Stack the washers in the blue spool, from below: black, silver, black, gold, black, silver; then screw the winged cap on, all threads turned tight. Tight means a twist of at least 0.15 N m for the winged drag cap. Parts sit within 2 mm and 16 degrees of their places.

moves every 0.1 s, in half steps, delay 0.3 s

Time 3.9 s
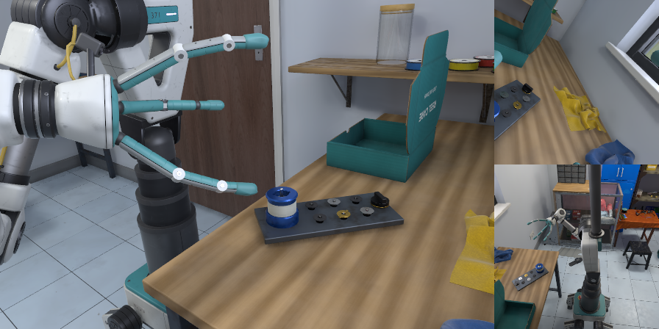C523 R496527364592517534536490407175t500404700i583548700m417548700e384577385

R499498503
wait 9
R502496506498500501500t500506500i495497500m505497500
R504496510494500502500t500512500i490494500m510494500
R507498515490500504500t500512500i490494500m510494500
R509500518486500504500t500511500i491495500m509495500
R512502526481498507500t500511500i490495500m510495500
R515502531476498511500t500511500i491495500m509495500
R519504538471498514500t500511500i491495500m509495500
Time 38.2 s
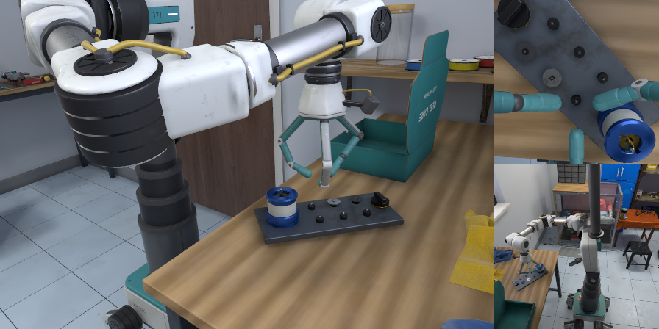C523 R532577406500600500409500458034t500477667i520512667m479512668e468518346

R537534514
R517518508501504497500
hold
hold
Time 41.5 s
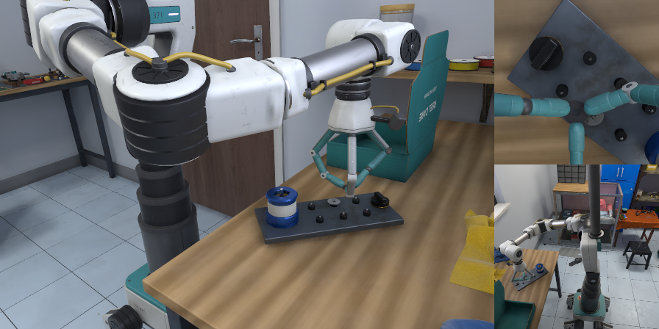C523 R543584409501600500405501469017t500486666i513507666m487507666e475521352

R398482470
R405492473
R428496480
R449498487
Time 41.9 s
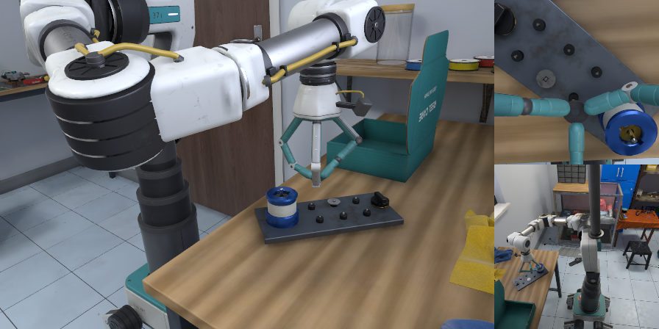C523 R526576404501600500405500469017t500486666i513507666m487507666e463518343

R472498494
hold
hold
hold
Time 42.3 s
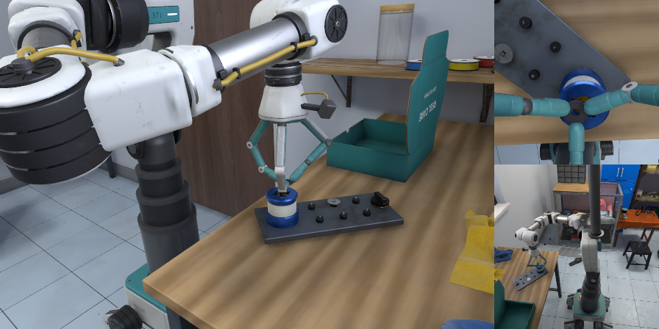C523 R513576400500600500405500469017t500486666i513507666m487507666e452518338

hold
R499506503
R499512503
R499518503
R501516502
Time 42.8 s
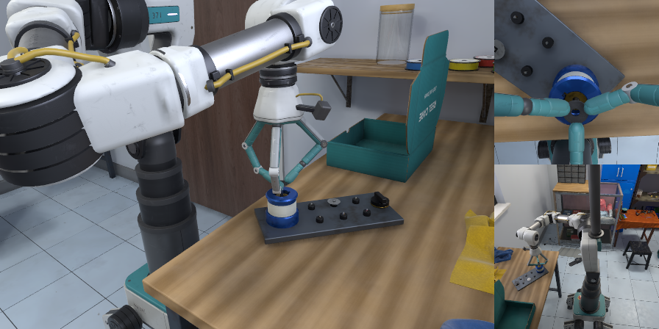C523 R511576399500600500405500469017t500486666i513507666m487507666e450518337

R501514502
R501510502
R499506503
hold
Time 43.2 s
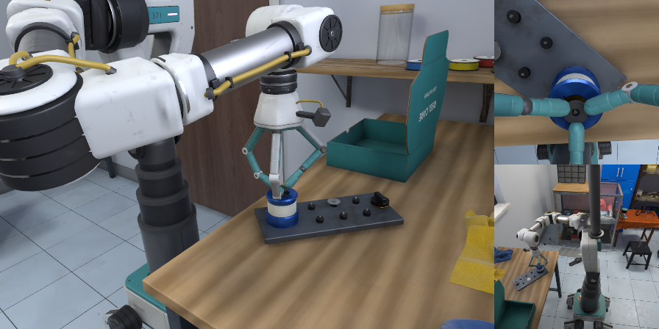C523 R511579399499600500405499469017t500486666i513507666m487507666e450519337

hold
hold
Rt500500499i498499499m502499499
R502494503t500496501i502501500m498501500
R506488506t500492502i506504501m494504501
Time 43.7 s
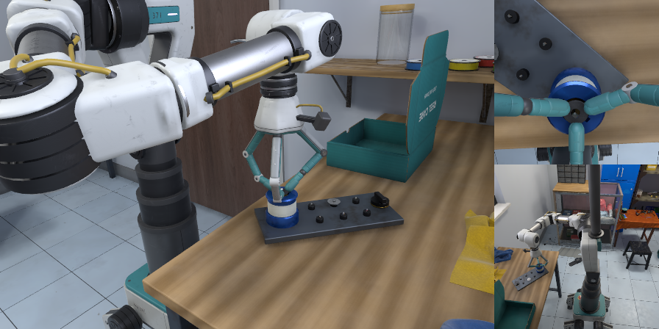C523 R511580399500600500405499469017t500486666i513507666m487507666e450520337

R515482509t500491502i507505501m493504501
R531478516t500495501i505503501m495503501
R549476521
R562484527
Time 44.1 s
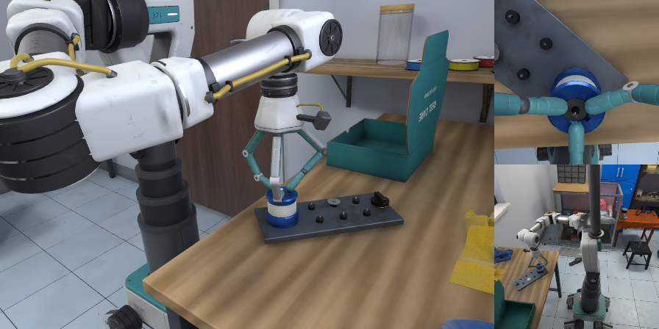C523 R511579399500600500405499469023t500482667i515509666m485509667e450519338

R572496530
R574518531502498499500
R575536533
R570554531
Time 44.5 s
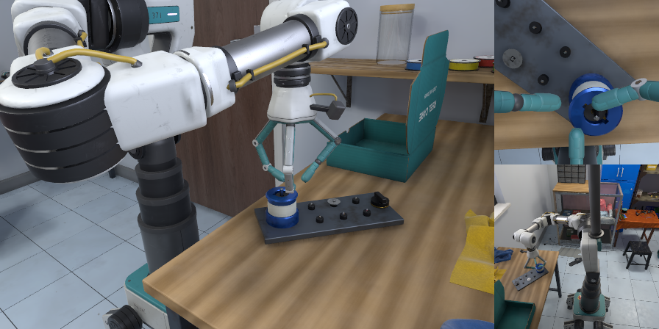C523 R518576402499600500405499469034t500477668i520512667m480511667e457518340

R563560528
R550556523
R534544516
R520526509
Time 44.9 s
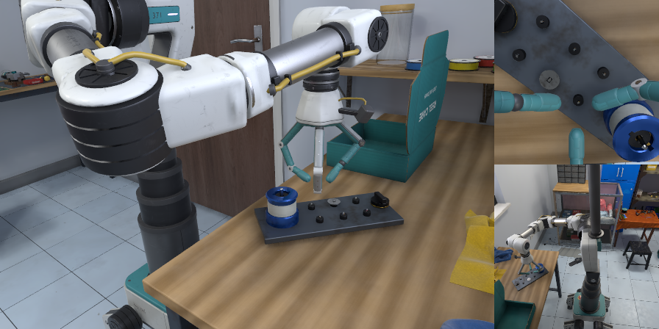C523 R531581407499600501405499468034t500477668i520511667m480511667e467520346

hold
R502502503
hold
hold
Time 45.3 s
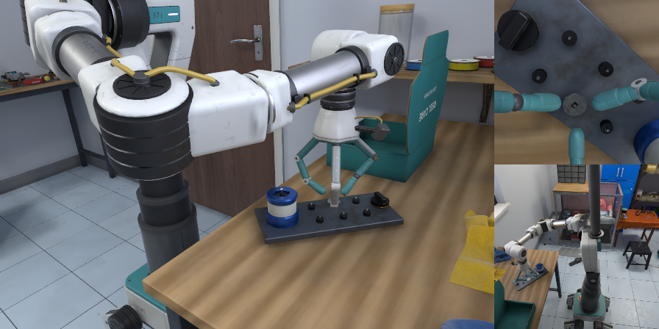C523 R538589409499600501405500468034t500477668i520511667m480511667e471524351

hold
R498504501499502498500
R498512501
R498516501
R498514501
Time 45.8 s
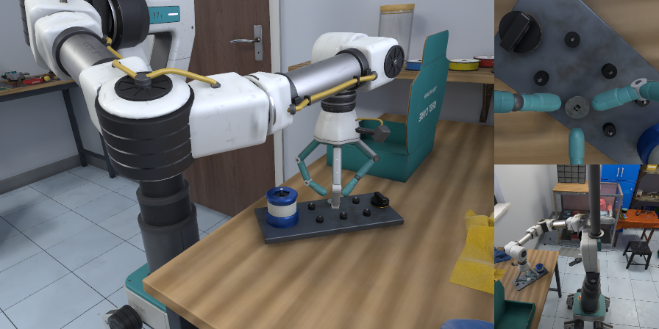C523 R538590409500600501405500468034t500477668i520511667m480511667e471524351

R499506503498500501500
R499502503
hold
hold
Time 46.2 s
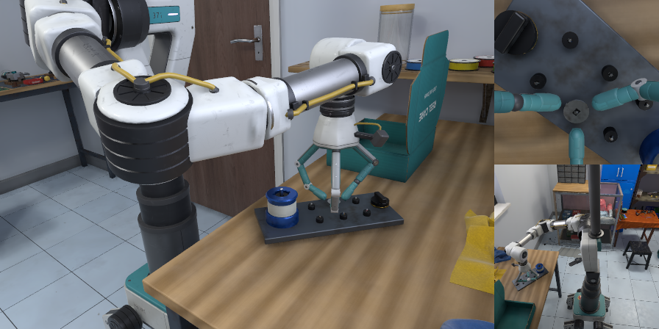C523 R538592409500600500405501469034t500477668i520511667m480511667e471525351

hold
Rt500505500i496498500m504498500
hold
Rt500505500i496498500m504498500
Rt500505500i496497500m504497500
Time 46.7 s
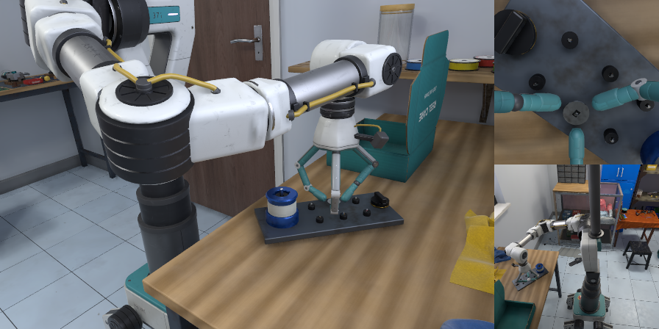C523 R538593409500600500405500469033t500477668i520511667m480511667e471525351

Rt500505500i496497500m504497500
Rt500501500i499500500m501500500
Rt500502498i497498498m503498498
Rt500504497i495497497m505497497
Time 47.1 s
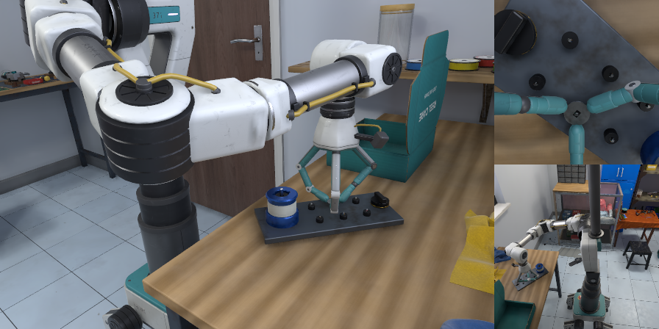C523 R538593409500600500405500469021t500484668i515509668m485509668e471525351

R498494501500498500500
R496486500500494500500i496498498m504498498
R488472496500480500500
R473452491500456500500
R454438484499424498500
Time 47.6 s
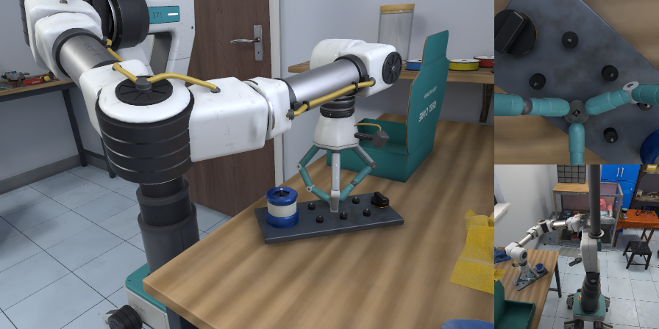C523 R538592409500600500405500469017t500486666i514508667m486507667e471525351

R438432478500394500500
R426434474500374500500
R420444471500366500500
R420460471500364500500
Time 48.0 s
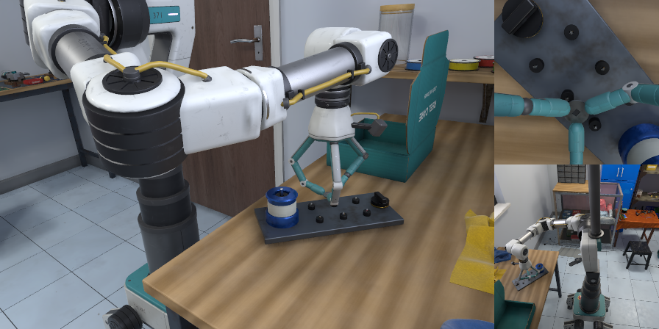C523 R534586408500600500414500449017t500486666i514508667m486507667e469521348

R422476471500368500500
R433488476499386503500
R449494483499414503500
R469496492499446503500
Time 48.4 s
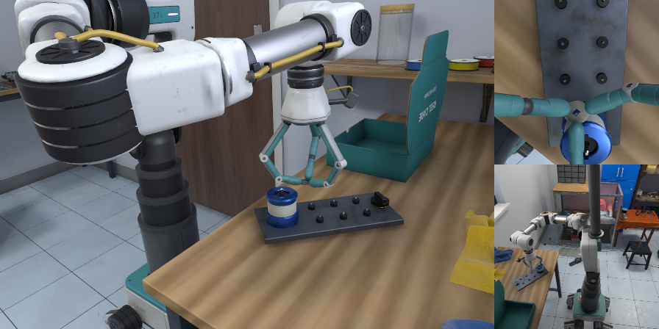C523 R522577403501600500470500405017t500486666i514508667m486507667e459514340

R486498497500472500500
hold
hold
R499498503
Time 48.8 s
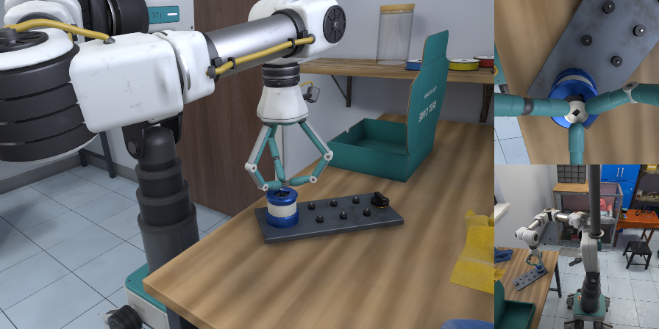C523 R512576399500600500524500403017t500486666i514508667m486507667e451512336

hold
R499500503
R499506503498498501500
R499514506
R499516506498496501500
R500516504
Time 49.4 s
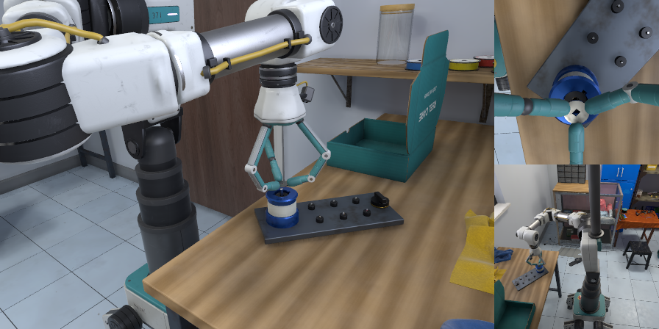C523 R512576399500600500529500404017t500486666i514508667m486507667e450512336

R499514503
R499512503
hold
hold
